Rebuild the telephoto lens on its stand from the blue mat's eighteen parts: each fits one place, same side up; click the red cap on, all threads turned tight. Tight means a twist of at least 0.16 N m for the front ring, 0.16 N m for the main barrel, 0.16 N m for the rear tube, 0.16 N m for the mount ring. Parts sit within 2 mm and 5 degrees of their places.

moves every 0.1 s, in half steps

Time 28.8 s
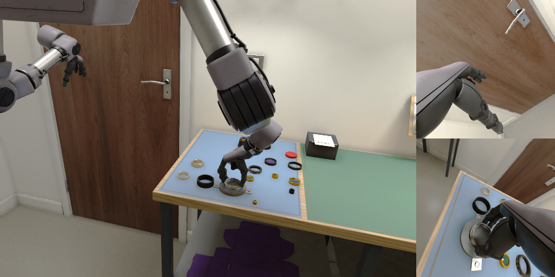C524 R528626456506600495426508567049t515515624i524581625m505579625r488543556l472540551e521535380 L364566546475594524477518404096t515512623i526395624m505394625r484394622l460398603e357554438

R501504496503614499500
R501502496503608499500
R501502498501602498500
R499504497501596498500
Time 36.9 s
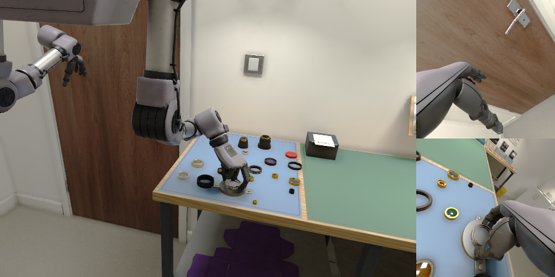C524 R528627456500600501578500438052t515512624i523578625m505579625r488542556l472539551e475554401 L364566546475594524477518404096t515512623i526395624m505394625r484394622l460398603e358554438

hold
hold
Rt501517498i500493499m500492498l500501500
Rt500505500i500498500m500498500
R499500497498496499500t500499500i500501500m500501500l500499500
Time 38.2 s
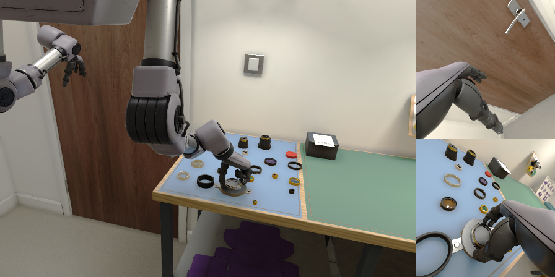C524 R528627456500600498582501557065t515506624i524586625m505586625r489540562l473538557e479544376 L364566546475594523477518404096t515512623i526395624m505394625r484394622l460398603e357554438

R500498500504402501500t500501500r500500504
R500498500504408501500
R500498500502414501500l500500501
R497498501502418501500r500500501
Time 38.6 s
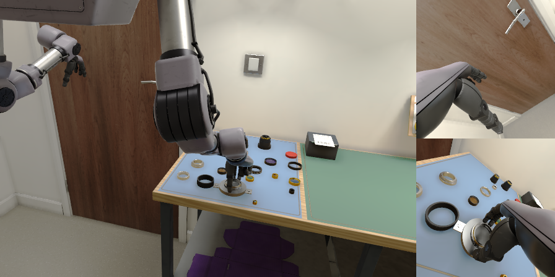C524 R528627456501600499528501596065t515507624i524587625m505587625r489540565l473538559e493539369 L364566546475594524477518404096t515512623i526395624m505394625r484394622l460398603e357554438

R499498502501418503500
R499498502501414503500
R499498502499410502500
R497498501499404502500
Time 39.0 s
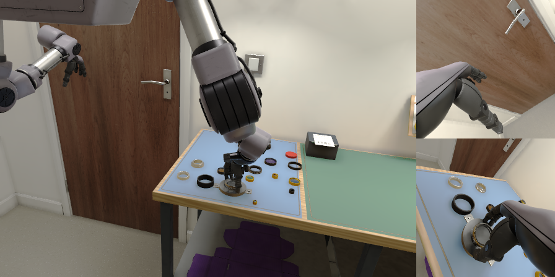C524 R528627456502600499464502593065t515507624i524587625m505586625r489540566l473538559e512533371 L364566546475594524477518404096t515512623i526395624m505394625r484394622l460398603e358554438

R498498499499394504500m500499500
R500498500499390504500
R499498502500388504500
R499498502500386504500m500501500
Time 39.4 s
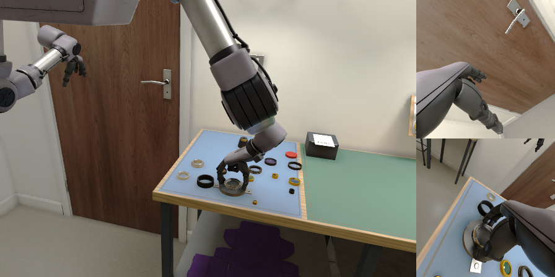C524 R528627455501600500407501536064t515507624i524587625m505586625r489540566l473538559e523536385 L364566546475594524477518404096t515512623i526395624m505394625r484394622l460398603e358554438

R501498503499398502500m500501500
R501498503497438501500
R499500502497480501500
hold
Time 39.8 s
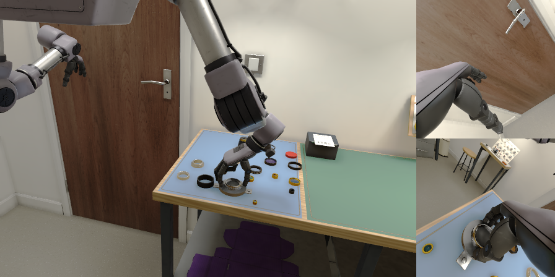C524 R528627455500600500400500499065t515507624i524587625m505586625r489540566l473538559e520542396 L364566546475594524477518404096t515512623i526395624m505394625r484394622l460398603e358554438

hold
hold
Rt500501500i500499500
Rt500504500i500496500m500496500
Rt500506500i499495500m500495500
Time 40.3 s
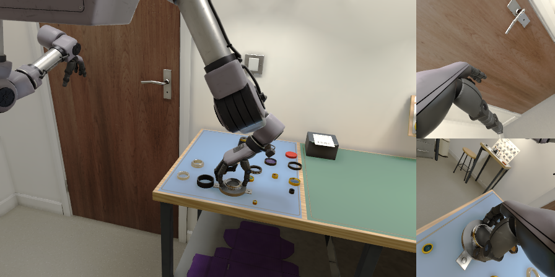C524 R528627455500600499400500499060t515509624i524584625m505584625r489540566l473538559e520542396 L364566546475594524477518404096t515512623i526395624m505394625r484394622l460398603e357554438

R500500500500502500500i499495500m500495500
Rt500500501i500495500m500495500
R500500500500502500500t500499500i500495500m500495500
Ri500495500m500501500
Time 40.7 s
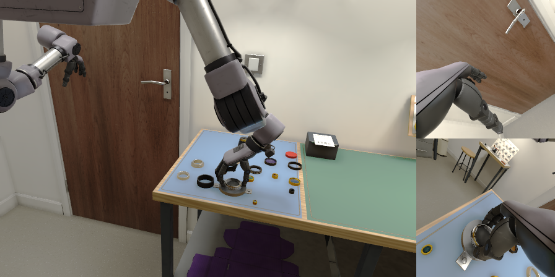C524 R527627455500600499400500500055t515509625i523579625m505580625r489540566l473538559e520542396 L364566546475594524477518404096t515512623i526395624m505394625r484394622l460398603e357554438

R500500500500502500500t501509500i500498500m500498500r500500499
Rt501518499i500495500m500494499r500500497l500500498
R502498501500502500500t502524497i499491499m500489498
R500500500500510500500i499490499r500500497l500500497
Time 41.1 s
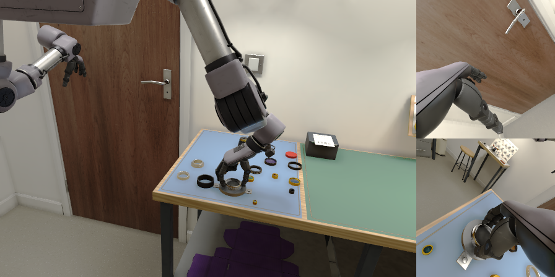C524 R528627456500600499400500503052t515513625i523580626m505580625r489540563l473538558e520542396 L364566546475594524477518404096t515512623i526395624m505394625r484394622l460398603e357554438

R498500499500546500500t502522496i499487498m500488497r500500497
R498500499501582498500l500500498
R500500500501604498500r500500497l500500498
R499500502502608501500l500500498
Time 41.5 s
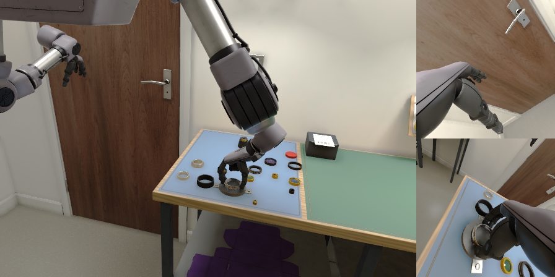C524 R528627456500600498421501561052t515513624i523579625m505580625r489540560l473538555e523536384 L364566546475594524477518404096t515512623i526395624m505394625r484394622l460398603e357554438

R502500501503610499500t502523496r500501497l500501498
R502500501503608499500
R502500501503600499500r500501498l500501498
R502500501501592498500
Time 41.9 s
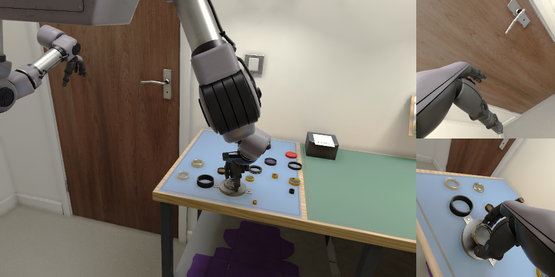C524 R528627456499600499486501599052t515513624i523579625m505580625r488541557l473539553e512533371 L364566546475594524477518404096t515512623i526395624m505394625r484394622l460398603e357554438

R502500501501586496500
R501500498501584496500m500489498r500501499l500501499
R502500501501582496500
R502500501499582497500
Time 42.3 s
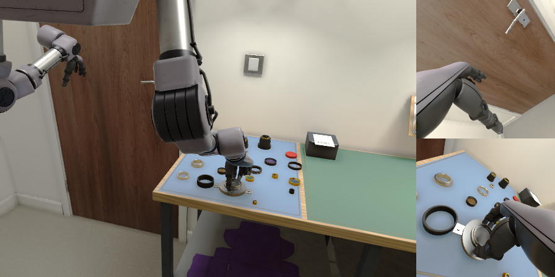C524 R528627456499600500547501588052t515513624i523579625m505580625r488542556l472540551e492539369 L364566546475594524477518404096t515512623i526395624m505394625r484394622l460398603e357554438

R503500499499586497500
R503500499499594497500
R503502499499604497500
R503500499499610497500
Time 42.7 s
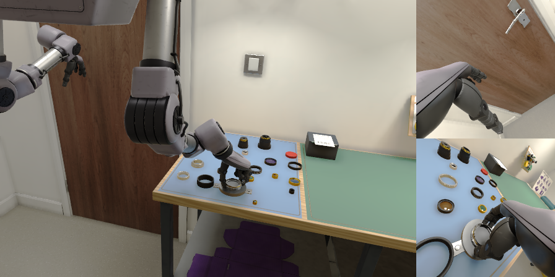C524 R528627456499600500595501533052t515512624i523579625m505579625r488543556l472540551e478545377 L364566546475594524477518404096t515512623i526395624m505394625r484394622l460398603e358554438

R503500499499612497500
R503500497499610497500
R501500496498612499500
R501500498498600499500
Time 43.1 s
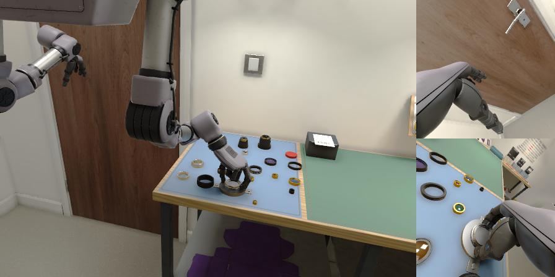C524 R528627456500600501588500452052t515512624i523579625m505579625r488543556l472540551e473552395 L364566546475594524477518404096t515512623i526395624m505394625r484394622l460398603e358554438

R501500498498558499500
R501500498497520501500
hold
hold
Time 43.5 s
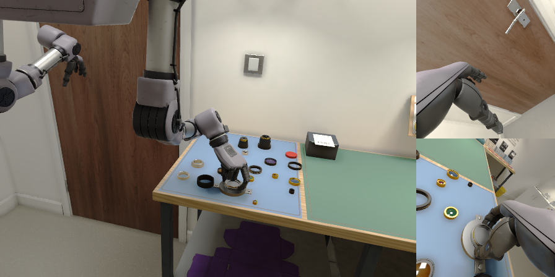C524 R528627456500600499578500437052t515512624i523579625m505579625r488543556l472540551e475554402 L364566546475594524477518404096t515512623i526395624m505394625r484394622l460398603e357554438

R501500498500498500500t501516498i499492499m500493498
Rt500505500i500498500m500498500
Rt500499500i500501500m500501500
R501500498500490500500
R500500500500452500500i500501500m500501500
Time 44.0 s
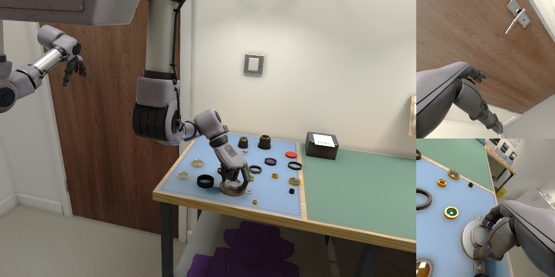C524 R528627456500600500580499440056t515510624i523580625m505580626r488543556l472540551e475553401 L364566546475594524477518404096t515512623i526395624m505394625r484394622l460398603e357554438

R500500500499412502500t499500500i500501500m500501500
R499500497499392502500t500497500i500503500m500503500
R500500500502386501500t500495500i501506500m500506500r500499503l500499503
R499500502502388501500r500499505l500499504
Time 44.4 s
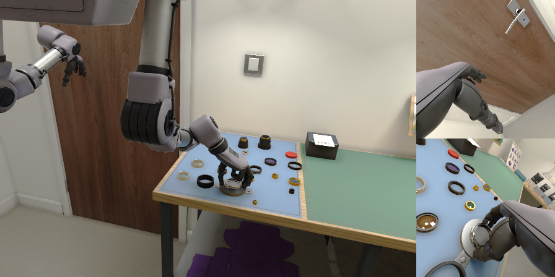C524 R528627456500600498600500510061t515507624i524583625m505583625r488542557l472540552e474548384 L364566546475594523477518404096t515512623i526395624m505394625r484394622l460398603e357554438

R499500502502388501500t500499500i500503500r500499505l500499504
R498500499504396501500t500502500r500499506l500499504
R498500499503404503500m500501500r500499505l500499504
R497498501501410503500r500499504l500499503
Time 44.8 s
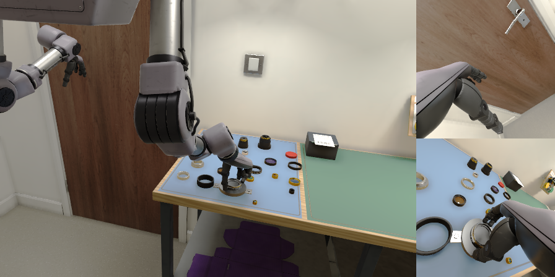C524 R528627456500600498563501578065t515507624i524586625m505586625r489541564l473538558e485541371 L364566546475594523477518404096t515512623i526395624m505394625r484394622l460398603e357554438

R499498502502416501500
R500500500502420501500
R500500500501418503500
R498500499501414503500
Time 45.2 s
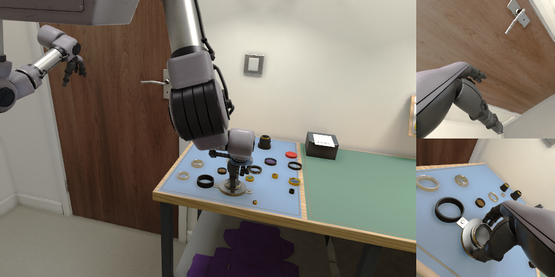C524 R528627456501600499504501600064t515507624i524586625m505587625r489540566l473538559e502536368 L364566546475594524477518404096t515512623i526395624m505394625r484394622l460398603e357554438

R498500499499412502500
R498500499499402504500
R498500499499394504500
R498500499499390504500i500499500
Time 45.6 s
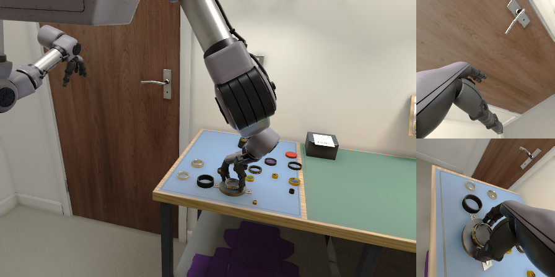C524 R528627456502600500437501578064t515507624i524587625m505587625r489540566l473538559e521533377 L364566546475594524477518404096t515512623i526395624m505394625r484394622l460398603e358554438

R498500499499388504500
R500500500499386502500m500500501
R500498500497398501500
R500498500497440503500
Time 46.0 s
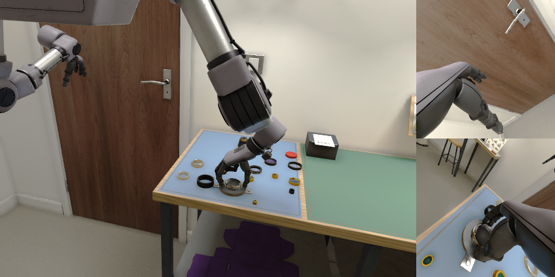C524 R528627455501600501400501508064t515507624i524586625m505587626r489540566l473538559e521541393 L364566546475594524477518404096t515512623i526395624m505394625r484394622l460398603e358554438

R500500500497478501500
Rm500500499
R499500502
hold
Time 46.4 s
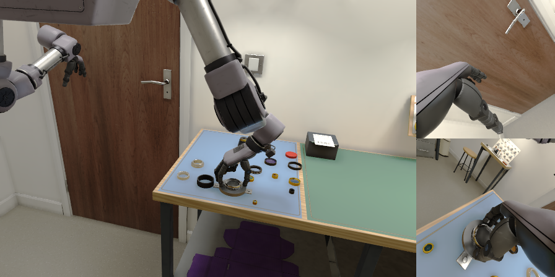C524 R528627455500600500400500499064t515507624i524586625m505586625r489540566l473538559e520542396 L364566546475594524477518404096t515512623i526395624m505394625r484394622l460398603e358554438

hold
Rt500504500i500496500m500496500
R500500500500502500500t500505500i500495500m500495500
Rt500505500i500495500m500495500
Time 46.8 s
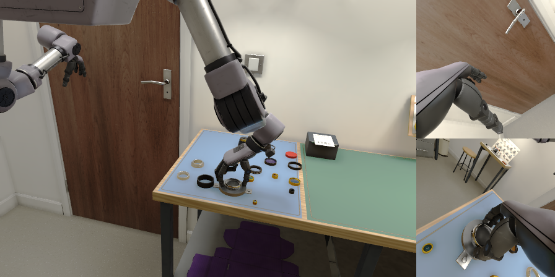C524 R528627455500600500400500500057t515510624i524582625m505583625r489540566l473538559e520542396 L364566546475594524477518404096t515512623i526395624m505394625r484394622l460398603e357554438

R500500500500502500500t500499500i500495500m500495500
Rt500499500i500495500m500495500
R500500500500502500500t500502500i500499500m500500501
Rt501517499i500495500m500495499r500500498l500500499
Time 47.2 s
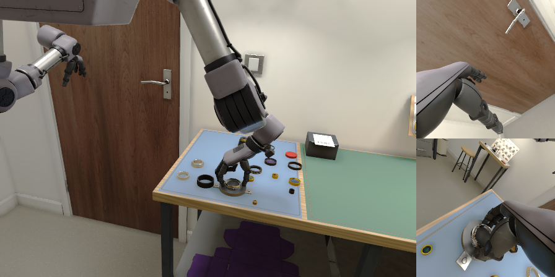C524 R528627455500600500400500501056t515510624i523580625m505581626r489540566l473538559e520542396 L364566546475594524477518404096t515512623i526395624m505394625r484394622l460398603e357554438

R503500499500502500500t502530495i499489498m500489497r500500497l500500497
R500500500t503536492i499483497m500484495
R498500499500502500500t504534492r500500497
R498500499500530500500t505535491i498481497m500482495r500500497l500500498
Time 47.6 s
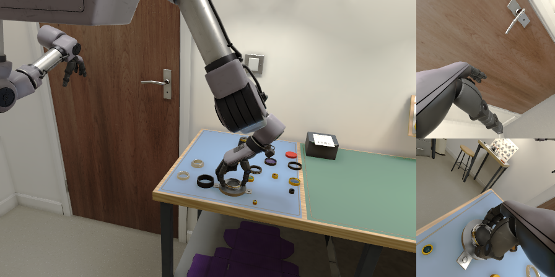C524 R528627456500600500400500505051t514513624i523580625m505579625r489540562l473538556e520542395 L364566546475594524477518404096t515512623i526395624m505394625r484394622l460398603e357554438

R498500499500570500500l500500498
R498500499500596500500r500500497l500500498
R498500499500608500500t505536491l500501498
R500500500503610499500
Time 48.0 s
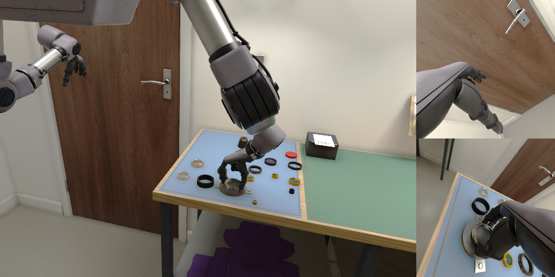C524 R528627456500600498429501570051t514513624i523580625m505580625r489540559l473538553e523534381 L364566546475594524477518404096t515512623i526395624m505394625r484394622l460398603e357554438

R500500500503608499500r500501498l500501498
R500500500503602499500
R500500500503594499500
R500500500503588499500t504535491r500501499l500501499
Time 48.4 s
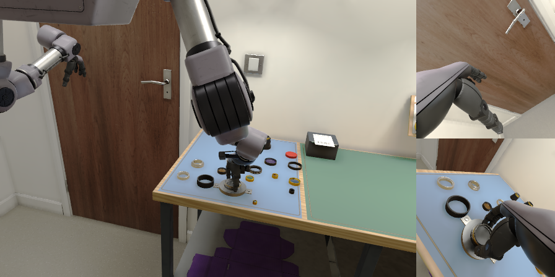C524 R528627456499600499496501600051t515513624i523580625m505579625r488541557l473539552e509534370 L364566546475594524477518404096t515512623i526395624m505394625r484394622l460398603e357554438

R500500500501584496500
R500500500500580496500
R500500500501582498500r500501499
R500500500501586498500
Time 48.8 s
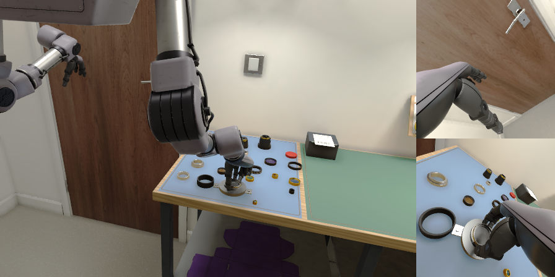C524 R528627456499600499554501584051t515514624i523580625m505579625r488542556l472540551e490539369 L364566546475594524477518404096t515512623i526395624m505394625r484394622l460398603e357554438

R500502500501590496500
R500502500500598496500
R502502501499604497500
R502502501499610497500
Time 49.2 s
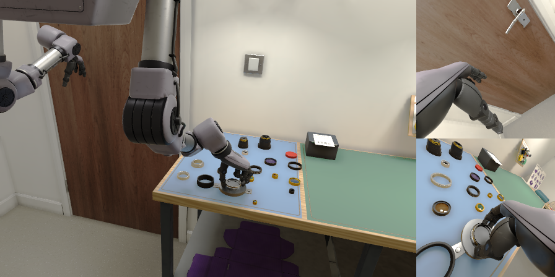C524 R528627456499600500597501524051t515513624i523580625m505579625r488543556l472540551e477546379 L364566546475594524477518404096t515512623i526395624m505394625r484394622l460398603e358554438

R502500501499614497500
R503500499499614497500
R503500499499614497500
R503500499496584499500
